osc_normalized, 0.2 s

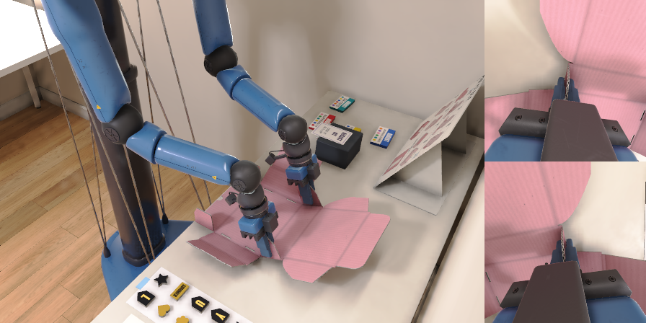R 532 -127 41, 31 0 -95, 0 -100 0, 6. L 530 98 41, 31 0 -95, 0 -100 0, 6. Base. Camera 894 -769 937, -43 64 -64, 83 56 0

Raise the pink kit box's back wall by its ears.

[-0.033, -0.002, 0.018, -0.012, -0.217, -0.002, 1.00, -0.033, -0.003, 0.017, -0.006, -0.216, 0.001, 1.00, 0.000, 0.000, 0.000]
